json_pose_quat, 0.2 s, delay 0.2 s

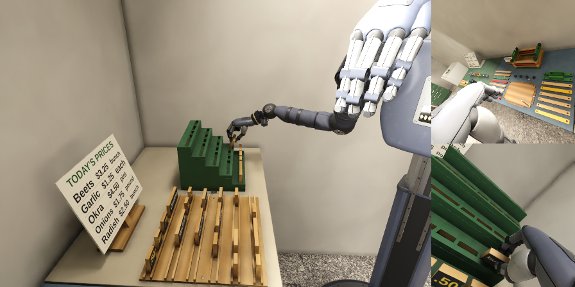R 23 -757 113, 19 -32 -93, 58 -73 37, 7, tips 14 36 124, 24 57 126, 6 58 125, -10 43 56, -22 42 51. L 505 -68 536, 0 0 -100, -100 0 0, 96, tips 15 12 123, 21 -106 124, 4 -106 125, -13 -107 122, -28 -104 102. Base. Camera 900 52 633, -62 -67 -41, -72 69 -3
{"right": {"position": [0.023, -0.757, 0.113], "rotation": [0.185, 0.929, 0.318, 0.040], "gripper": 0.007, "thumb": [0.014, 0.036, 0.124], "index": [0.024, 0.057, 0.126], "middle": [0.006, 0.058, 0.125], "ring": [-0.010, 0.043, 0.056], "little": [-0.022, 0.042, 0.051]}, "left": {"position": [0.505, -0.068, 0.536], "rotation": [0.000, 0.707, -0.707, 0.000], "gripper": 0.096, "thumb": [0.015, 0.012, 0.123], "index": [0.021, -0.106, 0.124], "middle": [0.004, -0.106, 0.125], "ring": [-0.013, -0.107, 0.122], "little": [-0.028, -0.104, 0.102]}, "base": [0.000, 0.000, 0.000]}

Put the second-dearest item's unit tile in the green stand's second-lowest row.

{"right": {"position": [0.029, -0.766, 0.106], "rotation": [0.090, 0.940, 0.327, 0.035], "gripper": 0.000, "thumb": [0.017, 0.051, 0.119], "index": [0.022, 0.048, 0.123], "middle": [0.006, 0.052, 0.123], "ring": [-0.010, 0.043, 0.055], "little": [-0.021, 0.041, 0.051]}}
